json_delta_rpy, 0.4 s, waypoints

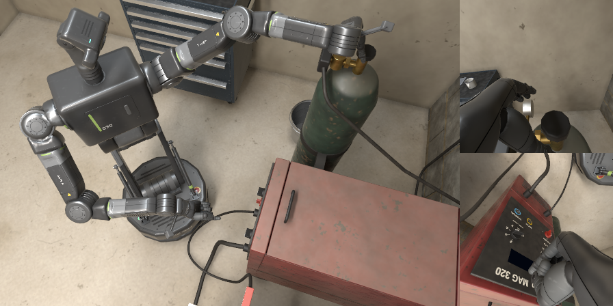R 463 181 911, 54 83 -14, -25 0 -97, 0, tips 21 44 80, 17 48 124, 6 43 74, -10 41 66, -23 39 60. L 303 786 1405, 11 51 -86, 88 -45 -15, 96, tips 15 12 123, 21 -106 124, 4 -106 125, -13 -107 122, -28 -103 103. Camera 803 91 2205, -40 18 -90, 46 89 -2

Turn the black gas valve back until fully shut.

{"right": {"position": {"x": -0.4, "y": -0.3, "z": 0.3}, "rotation": {"roll": 0.0, "pitch": -0.1, "yaw": 0.0}, "thumb": {"thumb_x": 0.0, "thumb_y": 0.1, "thumb_z": 0.0}, "index": {"index_x": 0.0, "index_y": 0.0, "index_z": 0.3}, "middle": {"middle_x": -0.1, "middle_y": -0.2, "middle_z": 0.3}, "ring": {"ring_x": 0.0, "ring_y": 0.0, "ring_z": -0.1}, "little": {"little_x": 0.5, "little_y": -0.3, "little_z": 0.1}}, "left": {"position": {"x": 8.6, "y": 16.4, "z": -14.8}, "grip": 0.83, "thumb": {"thumb_x": 0.0, "thumb_y": -16.1, "thumb_z": 1.2}, "index": {"index_x": 0.0, "index_y": 11.0, "index_z": 1.2}, "middle": {"middle_x": 0.0, "middle_y": 11.3, "middle_z": 0.0}, "ring": {"ring_x": 0.0, "ring_y": 10.9, "ring_z": -0.5}, "little": {"little_x": 0.0, "little_y": 9.3, "little_z": 4.7}}}
